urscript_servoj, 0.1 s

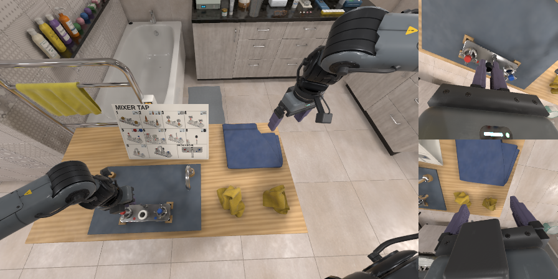R joints -24 131 25 116 -67 30 140, 421 -372 1204, 0 0 -100, 0 -100 0, 94. L joints 96 47 -114 117 -70 -6 -24, 409 230 994, 1 0 -100, -5 -100 0, 15. Torso joints 761. Base. Camera 221 -23 1637, 45 -17 -87, -35 -94 0
servoj([-0.4269, 2.2841, 0.4298, 2.0300, -1.1641, 0.5174, 2.4461]) # right
rq_move(0) # right
servoj([1.6673, 0.8166, -1.9824, 2.0358, -1.2303, -0.0976, -0.4268]) # left
rq_move(214) # left
set_torso([0.761])
set_base([0.000, 0.000, 0.0000])

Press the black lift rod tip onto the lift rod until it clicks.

servoj([-0.4268, 2.2836, 0.4302, 2.0308, -1.1635, 0.5170, 2.4470]) # right
servoj([1.6489, 0.7688, -1.9812, 2.0607, -1.2296, -0.1146, -0.4518]) # left
rq_move(255) # left
